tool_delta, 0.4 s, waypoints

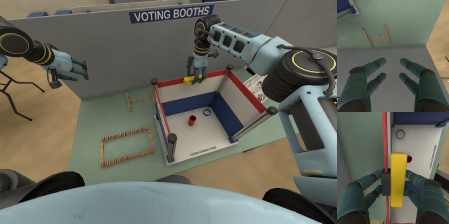R 136 386 472, -1 100 0, 29 1 -96, 41, tips 18 -27 130, 19 29 131, -19 29 131, -19 -28 131. L -367 297 388, -4 85 52, -99 5 -16, 28, tips 18 22 131, 19 -22 132, -19 -22 131, -19 22 131. Base. Camera 729, 0 83 56, 100 0 0

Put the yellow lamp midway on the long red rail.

R500500501500500500517t500491501i500508500m500509500r500491500 L500500500500500500499t500501500i500500500m500500500r500500500 B500500500
